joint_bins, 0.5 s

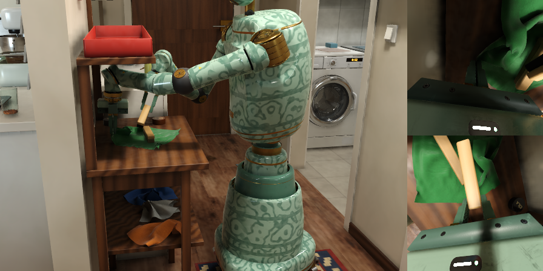R joints 35 13 -26 120 152 141 83, 489 -115 871, 34 22 -91, 94 -18 31, 27. L joints 76 -7 -55 40 79 -109 -17, 628 21 826, 7 0 -100, -100 0 -7, 2. Torso joints 268. Base. Camera 572 1622 1324, -17 -93 -31, -98 18 0

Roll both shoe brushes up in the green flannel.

104 116 177 130 157 117 138 41 126 129 127 128 127 130 127 0 128 128 128 128
